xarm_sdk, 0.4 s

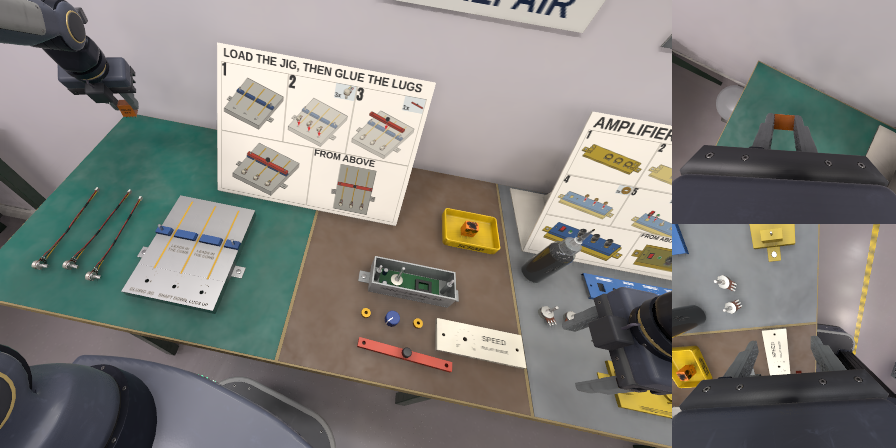R 423 -441 123, 0 0 -100, -98 -22 0, 76. L 558 525 122, 35 24 -90, 56 -83 0, 27. Base. Camera 178 -111 575, 54 16 -83, 40 -91 8
right.set_servo_cartesian([423.1, -441.1, 122.9, -179.8, -0.3, -77.4])
right.set_gripper_position(585)
left.set_servo_cartesian([558.5, 524.5, 122.0, -179.9, -25.2, 34.3])
left.set_gripper_position(206)
base.move(0.0, 0.0, 0.0)

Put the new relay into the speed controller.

right.set_servo_cartesian([423.1, -441.3, 122.8, -179.8, -0.3, -77.4])
left.set_servo_cartesian([495.5, 443.3, 122.8, -179.9, -24.8, 31.5])
left.set_gripper_position(0)
base.move(0.0, 0.1, 0.0)
